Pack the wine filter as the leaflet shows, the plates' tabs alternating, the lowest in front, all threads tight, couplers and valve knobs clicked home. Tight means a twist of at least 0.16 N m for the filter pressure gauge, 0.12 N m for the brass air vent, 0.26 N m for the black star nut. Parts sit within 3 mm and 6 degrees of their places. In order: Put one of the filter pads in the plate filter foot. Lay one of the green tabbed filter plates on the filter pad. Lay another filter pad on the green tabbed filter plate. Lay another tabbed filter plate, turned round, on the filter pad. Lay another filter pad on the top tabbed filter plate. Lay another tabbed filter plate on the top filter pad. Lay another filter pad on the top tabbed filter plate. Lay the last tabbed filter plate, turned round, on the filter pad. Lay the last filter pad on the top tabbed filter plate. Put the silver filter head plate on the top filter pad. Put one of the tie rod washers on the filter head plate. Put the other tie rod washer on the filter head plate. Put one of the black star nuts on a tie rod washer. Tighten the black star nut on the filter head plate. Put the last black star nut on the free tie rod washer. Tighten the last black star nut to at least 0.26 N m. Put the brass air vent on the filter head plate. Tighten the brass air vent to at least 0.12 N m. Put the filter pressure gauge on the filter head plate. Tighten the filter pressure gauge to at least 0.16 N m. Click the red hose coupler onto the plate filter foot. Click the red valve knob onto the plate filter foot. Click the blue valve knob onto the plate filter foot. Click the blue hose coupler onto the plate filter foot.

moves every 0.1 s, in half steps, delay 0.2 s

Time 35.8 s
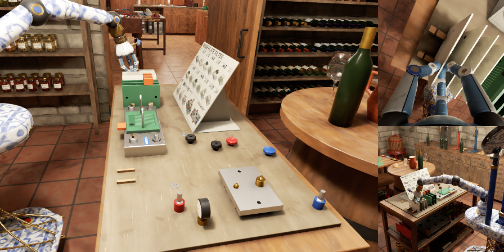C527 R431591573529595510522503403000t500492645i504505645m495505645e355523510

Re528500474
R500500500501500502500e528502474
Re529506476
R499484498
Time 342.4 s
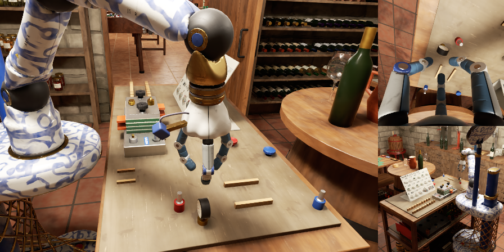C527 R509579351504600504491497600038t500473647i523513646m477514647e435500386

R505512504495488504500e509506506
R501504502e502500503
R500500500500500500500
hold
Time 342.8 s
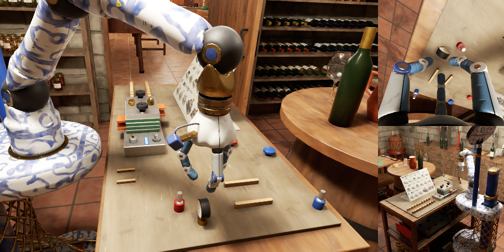C527 R510583352500600500478500598038t500473647i523513646m477514647e440503388

R500498500
R501506502
R500520500
R502534499
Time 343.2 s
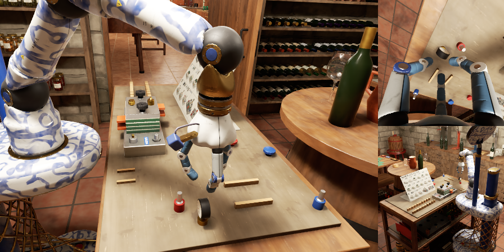C527 R510583352500600500479500598038t500473647i523513646m477514647e440503388

R500544497
R502544499
R502534499499500498500
R502522499
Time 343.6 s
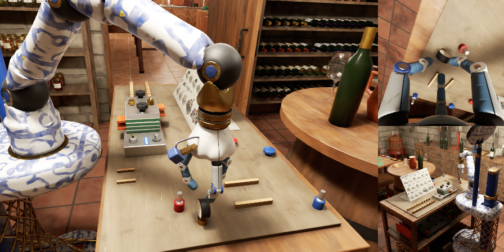C527 R510591352500600500479500598038t500473647i523513646m477514647e442505387

hold
R499502498
hold
R500500500
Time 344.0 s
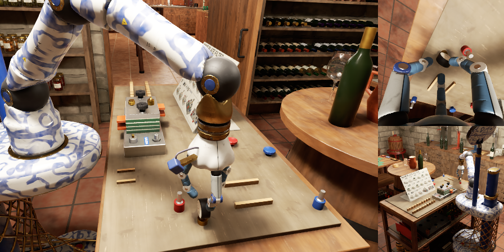C527 R511595351500600500479500598038t500473647i523513646m477514647e443506387

R501508502
R502526503
R502538503
R501540502
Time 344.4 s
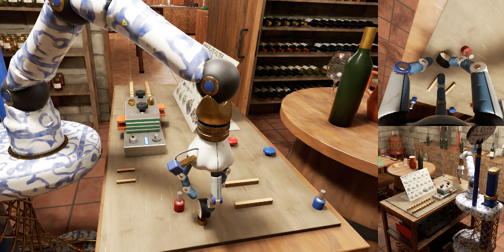C527 R511596351500600500479500598038t500473647i523513646m477514647e443506387

R498536501
R500534500
R500526500
hold
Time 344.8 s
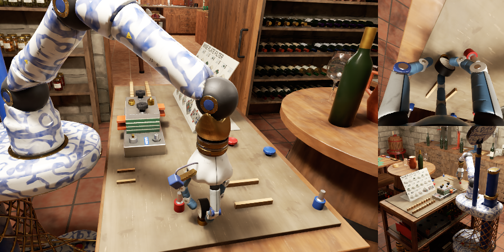C527 R511604352500600500479500598038t500473647i523513646m477514647e445508386

hold
hold
Rt500505500i497498501m505497500
R500500500
Rt500505500i496498500m505497500
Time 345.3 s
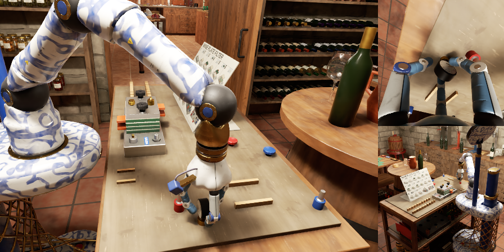C527 R511607352500600500479500598038t500473647i523513646m477514647e446510385

Rt500505500i495497500m505497500
Rt500505500i495497500m505497500
Rt500505500i495498500m505497500
Rt500505500i499500500m503498500
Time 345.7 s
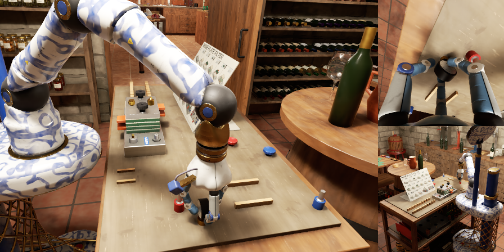C527 R511607352500600500479500598027t500479647i520511647m482511647e446510385

Rt500502499i496498498m504497498
Rt500506497i490494495m510494495
Rt500510494i483490491m516491490
R500494500t500513493i482490490m518490489
